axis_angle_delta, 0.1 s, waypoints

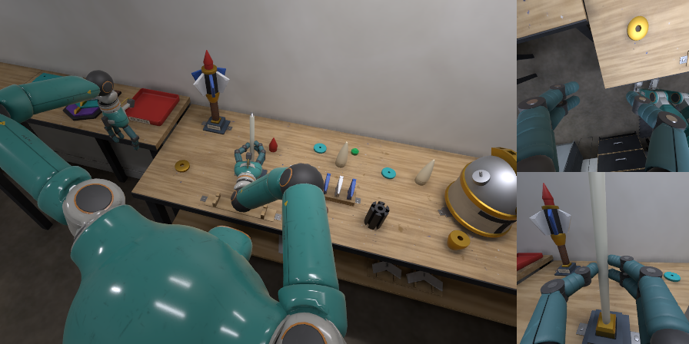R 560 211 175, 89 45 -3, 45 -89 -2, 10, tips 0 -14 144, 12 13 146, -12 13 146. L 333 574 197, 1 0 -100, 0 -100 0, 68, tips 0 43 146, 12 -42 147, -12 -42 147. Base. Camera -74 -215 948, 54 34 -77, 53 -85 0

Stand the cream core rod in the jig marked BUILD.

right position: 0.0 0.0 -0.8; rotation: 0.27 0.08 0.96 0.1; gripper: 0.0; thumb: 0.0 0.2 -0.1; index: 0.0 -0.2 -0.1; middle: 0.0 -0.2 -0.1
left position: 0.1 -0.1 0.0; rotation: -0.30 0.95 -0.09 0.7; gripper: 6.8; thumb: 0.0 0.0 0.0; index: 0.0 0.0 0.0; middle: 0.0 0.0 0.0
